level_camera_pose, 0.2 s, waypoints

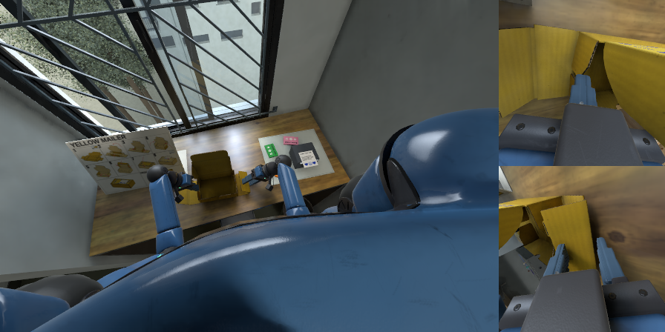R -9 830 323, -71 69 -13, 68 72 13, 44. L -265 806 283, 38 92 8, 90 -39 17, 0. Base. Camera 865, 0 89 45, 100 0 0
R498707331429569487568572513044 L434701321538592508590461517000 B500500500

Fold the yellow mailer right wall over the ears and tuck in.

R494704330431571487570570513044 L434704320538592507591461517004
